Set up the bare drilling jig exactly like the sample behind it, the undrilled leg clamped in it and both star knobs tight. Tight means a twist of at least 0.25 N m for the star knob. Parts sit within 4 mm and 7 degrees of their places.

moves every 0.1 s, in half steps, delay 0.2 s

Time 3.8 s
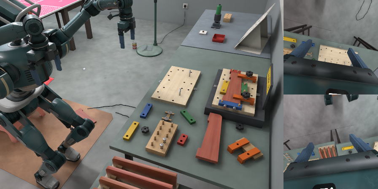C537 R398622452499600500540501592110e331582422 L472628545500600499539500592110e421593596

hold
B504500499
B513501495
B525502490
B538502485
B548502482
B555502479
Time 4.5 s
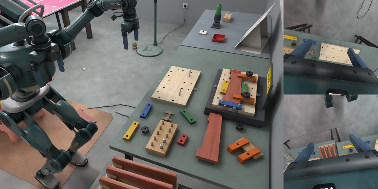C537 R403622448499600499542501591110e334582420 L479628540500600499541500591110e427593593

B560503477
B562503477
B561503477
B558502478
B551502480
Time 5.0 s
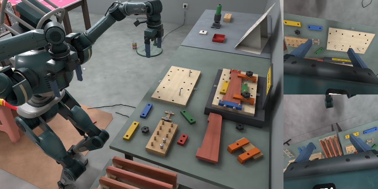C537 R426622430499600500549501587110e354582409 L510628515500600499548500588110e460593573

B542502484
B532502488
B520501492
B508500496
hold
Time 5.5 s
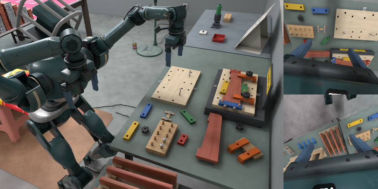C537 R442622415499600500554501584110e370582397 L531628494500600500554500584110e487593554

hold
hold
hold
hold
hold
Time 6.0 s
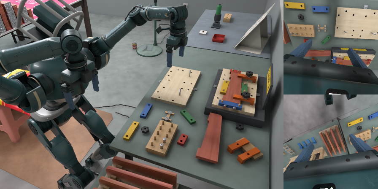C537 R442622414499600500555501584110e371582397 L531628494500600499554500584110e489593552

R485504482500504500500 L494516485500498500460
R465506460500508500500 L490536468500496500460
R443510436500512500500 L482556447500494500460
R428514418500514500500e431554454 L479572433500490500460
R418516407500518500500e423564455 L476586426500490500460
R416516404500518500500e421562466 L475592424500490500460
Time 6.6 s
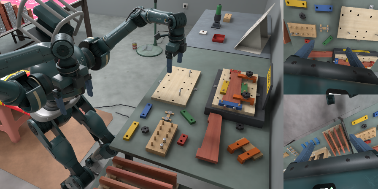C537 R435624406499600500559501581110e363586392 L529635487500600499551500586091e490595549

R418514407500518500500e432568468 L474594426500490500460
R422514414500516500500e444572472 L477594429500490500460
R439512431500514500500e458550486 L480594435500490500467
R461508455498510501500e471524498 L481592443498492501500
R481502479e486504503 L486582458498494501500
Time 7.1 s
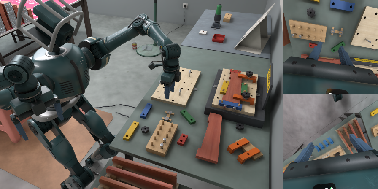C537 R412628381500600501571499570110e344605382 L523660466500600501543500590046e494601535

R493500494 L491570471
L495556482
L496542491
L499522498
L500506500500498500500
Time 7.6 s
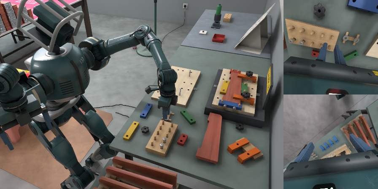C537 R407629375500600500574500567110e340608382 L519681456500600500538500592022e497610525

hold
hold
hold
hold
L494508507499500498500
L488518513e508508521
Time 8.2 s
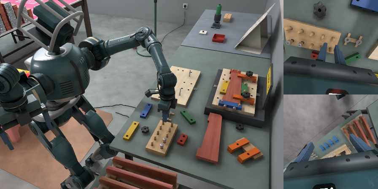C537 R407629375500600500574500567110e340608382 L519684455500600500537500593022e497611524

L488518513e510512520
L491514510e505506513
L493514505
L498518501499500498500
L500526500
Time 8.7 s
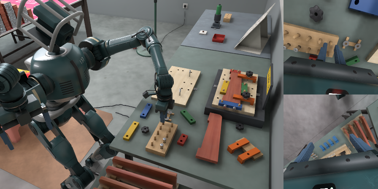C537 R407629375500600500574500567110e340608382 L517688458501600500537500593022e498612527

L500528500500500500478
L500516500
L500504500
hold
hold
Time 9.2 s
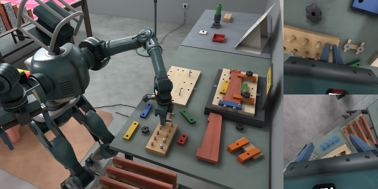C537 R407629375500600500574500567110e340608382 L517693458501600500537500593010e499615527

hold
L500496500
L500480500
L503464503
L522464517500496500500
L544472537500490500500
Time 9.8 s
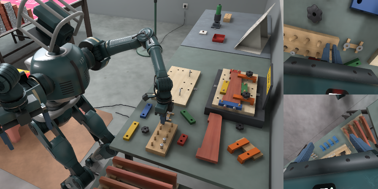C537 R407629375500600500574500567110e340608382 L517690458501600500537500593009e499614527

L565480563501484502500e505494547
L578484582500480500500e510506560
L582488593500478500500e512520570
L579492600500476500500
L572492605500474500500
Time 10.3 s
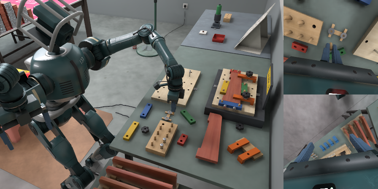C537 R407629375500600500574500567110e340608382 L532684473501600499525501597009e500613538

L567492607502474499500e500518566
L562496611502474499500e497520565
L555498616502474499500
L545496618500472500500
L539498620500472500500e487524567
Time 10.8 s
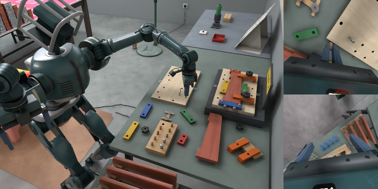C537 R407629375500600500574500567110e340608382 L551682504501600500500500600009e501618557

L532502623502472499500
L524502626502472499500
L514500625500472500500
L505502626500472500500
L496504625502472499500
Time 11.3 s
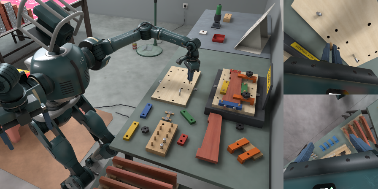C537 R407629375500600500574500567110e340608382 L560682538501600500474501596009e496623576

L488506625503472501500
L478508617501474502500
L473510609500476500500
L473512592502480499500
L474514572502484499500
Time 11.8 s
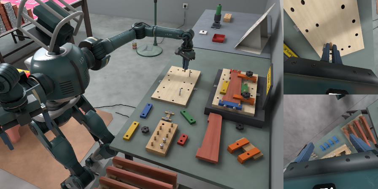C537 R407629375500600500574500567110e340608382 L556684571500600500450500586009e486630594

L479516551500490500500
L483518534500494500500
L489512517501496502500
hold
hold
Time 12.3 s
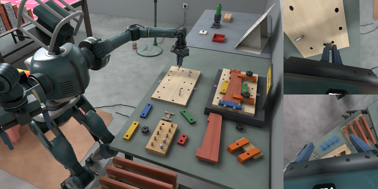C537 R407629375500600500574500567110e340608382 L550688587501600500440500580009e477637603

L500510504
L498518507
L498520505
L499518503
L500518500
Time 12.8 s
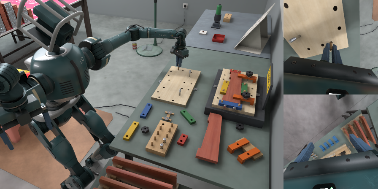C537 R407629375500600500574500567110e340608382 L550691588500600500440500580009e477638604

L502518499
L500512500
L500506500498500501511
hold
hold
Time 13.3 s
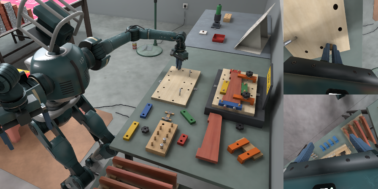C537 R407629375500600500574500567110e340608382 L550695588500600500440500580009e477638604

hold
L500496500
L500480500
L500464496
L496460478
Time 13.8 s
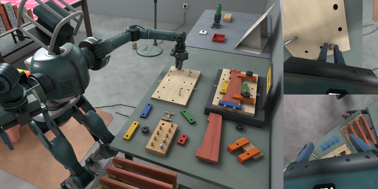C537 R407629375500600500574500567110e340608382 L550694588499600500440500580020e477638604

L492466456
L488474423
L482480398
L479484384
L478488380500500500500
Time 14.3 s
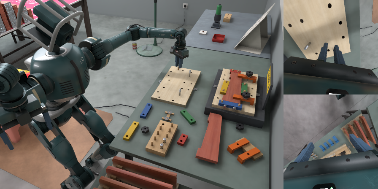C537 R407629375500600500574500567110e340608382 L548685575500600500440500580020e478637603

L480490379e531470464
L480492379498500501503
L480492379
L478496380500500500500
L479494377e537466434
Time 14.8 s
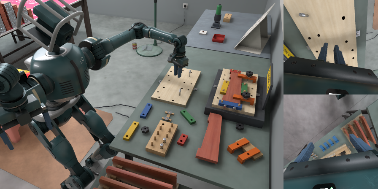C537 R407629375500600500574500567110e340608382 L542682542500600500440500580023e486630594

L479496377
L480496379
L480498379
L480498379
L480500379e521482404
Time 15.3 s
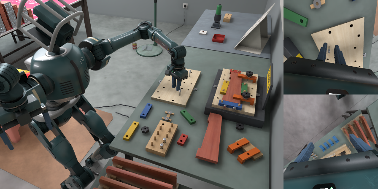C537 R407629375500600500574500567110e340608382 L536681508500600501440500580023e497622575

L480502379497500499500e515486400
L479504382e510494398
L481506388e504500398
L482506396
L485510411
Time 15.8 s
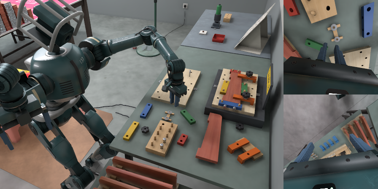C537 R407629375500600500574500567110e340608382 L531681475500600500440500580023e502618547

L487512428
L491516448
L493518464
L497512482
hold
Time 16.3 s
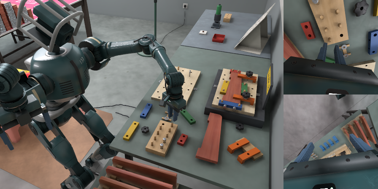C537 R407629375500600500574500567110e340608382 L527684455500600500440500580023e501621525

hold
hold
hold
L500510500
L501520502
L501522502
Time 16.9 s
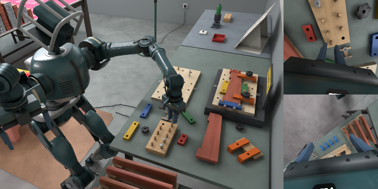C537 R407629375500600500574500567110e340608382 L527685453501600500440501580023e500622523

L501520502
L500524500
L500526500501500502477
L500516500
L500504500500500500500
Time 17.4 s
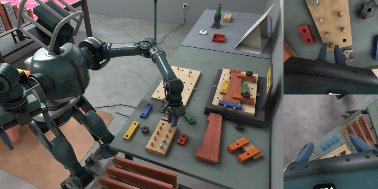C537 R407629375500600500574500567110e340608382 L527692454500600500440500580023e501625523

hold
L500500500
hold
L500496500
L500480500
L501460504
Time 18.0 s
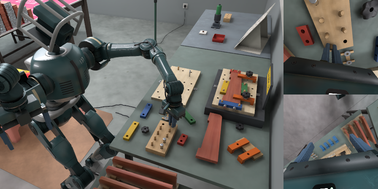C537 R407629375500600500574500567110e340608382 L527693454500600500440500580009e501626523

L506450526
L512448555
L519454585e507468579
L525464606
L527476616
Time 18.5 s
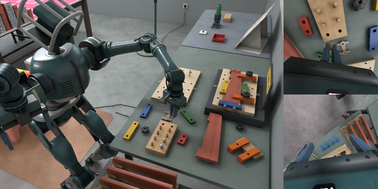C537 R407629375500600500574500567110e340608382 L529682462500600499440501580009e502621529

L528484618
L528488618
L528492618
L529494620e478506588
L527496620
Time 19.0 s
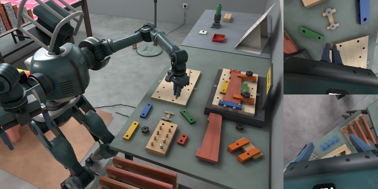C537 R407629375500600500574500567110e340608382 L536676494500600499440501580009e501618558

L528496618
L528500620
L528500618502498499500
L528502618
L528506618
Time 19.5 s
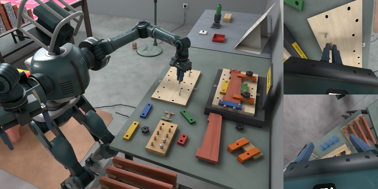C537 R407629375500600500574500567110e340608382 L544675527500600499440500580009e494623581

L529508620e471516543
L528510618
L527514616
L527520610
L523524600
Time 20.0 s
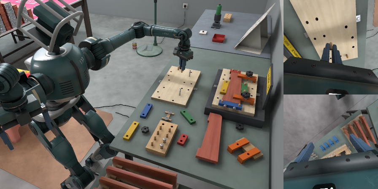C537 R407629375500600500574500567110e340608382 L551678560500600499439501579009e486629594

L519526583
L516530565
L512532543
L507532523
L502520510
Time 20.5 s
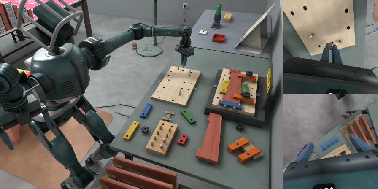C537 R407629375500600500574500567110e340608382 L557685583500600500439500579009e483633598

hold
hold
hold
L499506498
L499514498
L500518500
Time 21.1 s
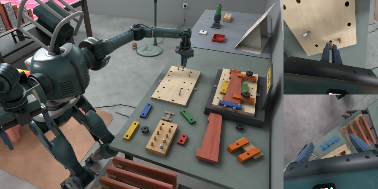C537 R407629375500600500574500567110e340608382 L557688585500600500439500579009e483634598

L500518500
L500518500
L500518500
L499514498
L499506498500500500511
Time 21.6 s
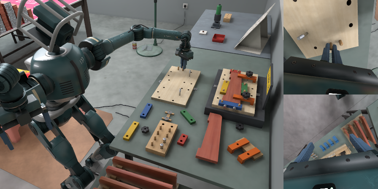C537 R407629375500600500574500567110e340608382 L557693585500600500439500579009e483635598

hold
hold
hold
L500496500
L500480500
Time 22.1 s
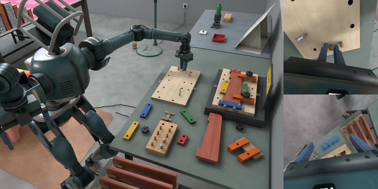C537 R407629375500600500574500567110e340608382 L557695585500600500439500579020e483635598

L499462496
L493460477
L484466453
L474474420
L466480395e504488494
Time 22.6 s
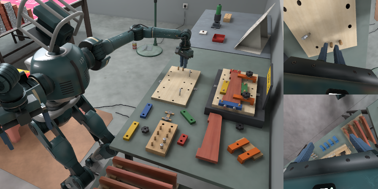C537 R407629375500600500574500567110e340608382 L556688583501600500439500579020e483634598

L462484384e513478484
L461488380e517478478
L460490378
L460492378499500503503
L461494380
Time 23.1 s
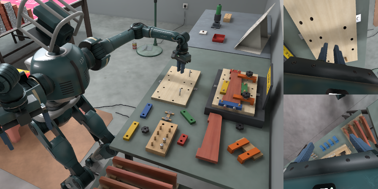C537 R407629375500600500574500567110e340608382 L547683555501600501439500579020e484631596

L460496378
L460496378
L460496378e532470432
L461498380e529468425
L461498380e527474419
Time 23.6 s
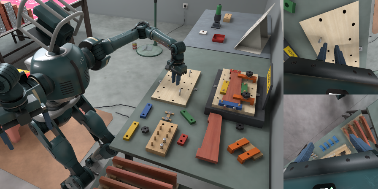C537 R407629375500600500574500567110e340608382 L537681522500600501439499579023e493625582

L461500380e524480412
L460500378e519484405
L460502378e514488401
L461502380497502499500e508492398
L463504386e501496401
